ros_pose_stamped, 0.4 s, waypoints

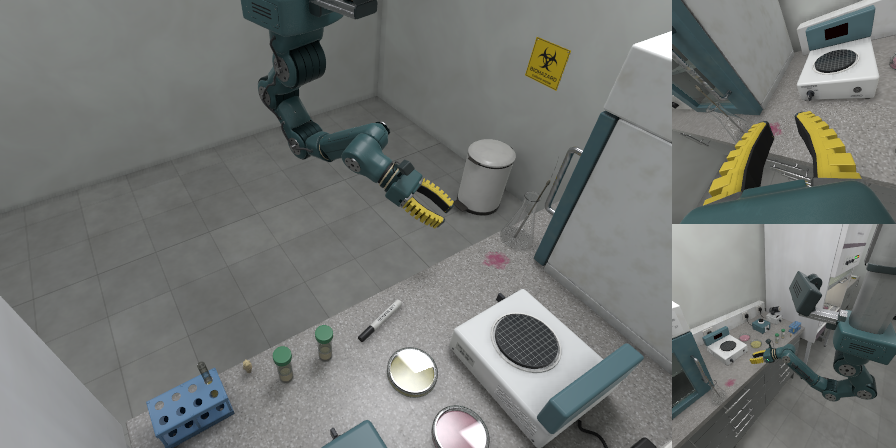R 483 12 1070, 88 29 -39, 26 -96 -12, 33. Base. Camera 853 -634 1739, -54 47 -70, 67 74 -2
pose: {position: {x: 0.4830, y: 0.0122, z: 1.0702}, orientation: {x: -0.829, y: -0.074, z: -0.540, w: 0.124}}
gripper: {position: 0.0329}
base: {forward: 0.0000, left: 0.0000, turn_left: 0.000}

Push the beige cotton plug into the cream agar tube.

pose: {position: {x: 0.4596, y: -0.1454, z: 1.0466}, orientation: {x: -0.911, y: 0.057, z: -0.405, w: 0.049}}
gripper: {position: 0.0320}
base: {forward: 0.0002, left: 0.0002, turn_left: 0.000}
